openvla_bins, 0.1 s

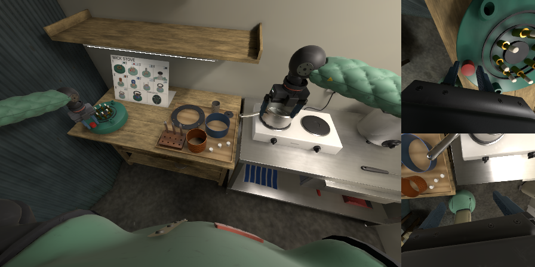R 306 -80 600, 0 60 80, 100 7 -5, 110. L -641 -55 891, 0 60 80, 67 -59 44, 40. Base. Camera 1555, 0 -60 -80

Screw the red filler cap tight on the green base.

128 128 128 128 128 128 255 128 128 128 128 104 97 92 128 128 128
